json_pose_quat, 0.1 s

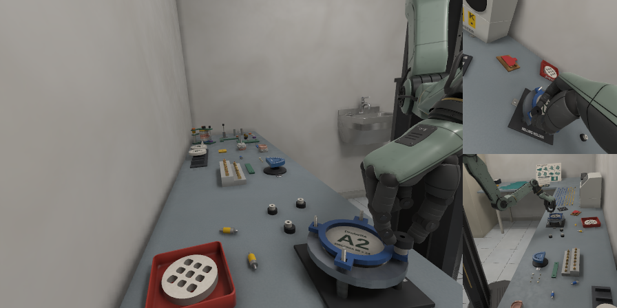R 588 221 104, 0 1 -100, 86 -51 0, 9, tips 19 37 149, 21 76 150, 8 54 75, -13 51 67. Camera 929 355 317, -44 -86 -25, -88 48 -8
{"arm": {"position": [0.588, 0.221, 0.104], "rotation": [0.003, -0.870, -0.494, -0.003], "gripper": 0.009, "thumb": [0.019, 0.037, 0.149], "index": [0.021, 0.076, 0.150], "middle": [0.008, 0.054, 0.075], "ring": [-0.013, 0.051, 0.067]}}

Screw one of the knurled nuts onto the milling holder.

{"arm": {"position": [0.589, 0.222, 0.102], "rotation": [0.001, -0.941, -0.339, 0.002], "gripper": 0.000, "thumb": [0.021, 0.048, 0.146], "index": [0.023, 0.066, 0.147], "ring": [-0.013, 0.051, 0.068]}}
